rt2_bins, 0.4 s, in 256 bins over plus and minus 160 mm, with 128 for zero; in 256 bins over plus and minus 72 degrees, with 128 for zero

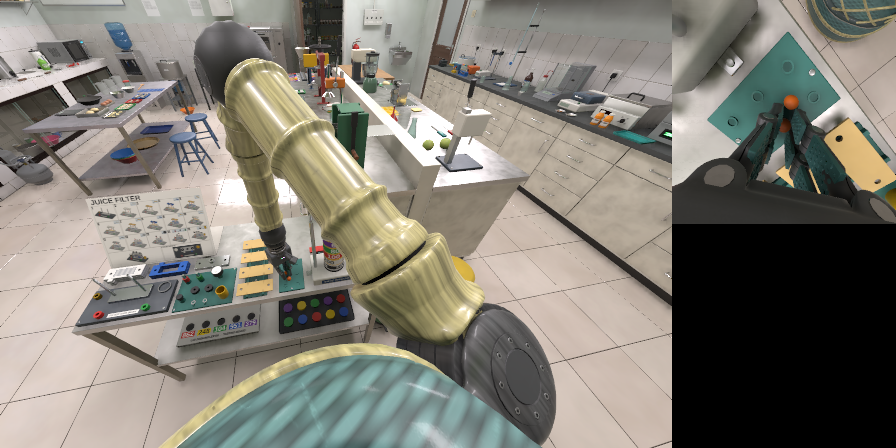R 643 -234 33, -1 0 -100, 0 100 0, 14. Base. Head -41 44. Camera 113 -54 803, 55 -47 -69, -65 -76 0

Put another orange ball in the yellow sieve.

0 128 128 134 128 128 128 255 128 128 128 128 128
